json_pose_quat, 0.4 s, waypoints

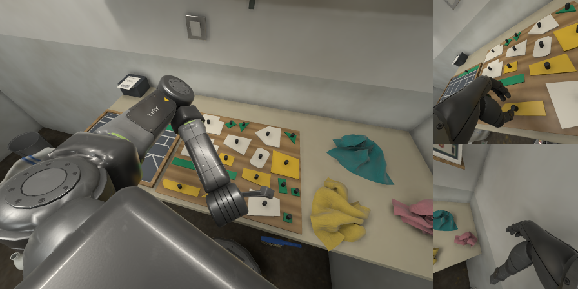R 349 -467 622, 0 0 -100, 87 -50 0, 96, tips 15 -12 123, 21 106 124, 4 106 125, -13 107 122, -28 104 102. L 252 145 58, 1 0 -100, -74 -68 -1, 26, tips 15 -27 124, 24 -68 126, 6 -68 125, -10 -40 66, -21 -39 59. Base. Head 33 52. Camera 55 38 602, 51 34 -79, 55 -84 0
{"right": {"position": [0.349, -0.467, 0.622], "rotation": [0.000, 0.866, 0.500, 0.002], "gripper": 0.096, "thumb": [0.015, -0.012, 0.123], "index": [0.021, 0.106, 0.124], "middle": [0.004, 0.106, 0.125], "ring": [-0.013, 0.107, 0.122], "little": [-0.028, 0.104, 0.102]}, "left": {"position": [0.252, 0.145, 0.058], "rotation": [0.003, -0.916, 0.402, -0.003], "gripper": 0.026, "thumb": [0.015, -0.027, 0.124], "index": [0.024, -0.068, 0.126], "middle": [0.006, -0.068, 0.125], "ring": [-0.010, -0.040, 0.066], "little": [-0.021, -0.039, 0.059]}, "base": [0.000, 0.000, 0.000], "head": [0.577, 0.908]}

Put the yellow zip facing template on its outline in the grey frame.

{"right": {"position": [0.349, -0.465, 0.622], "rotation": [0.001, 0.866, 0.500, 0.002]}, "left": {"position": [0.250, 0.144, 0.054], "rotation": [-0.001, -0.914, 0.406, 0.000], "gripper": 0.027, "thumb": [0.015, -0.026, 0.124]}}
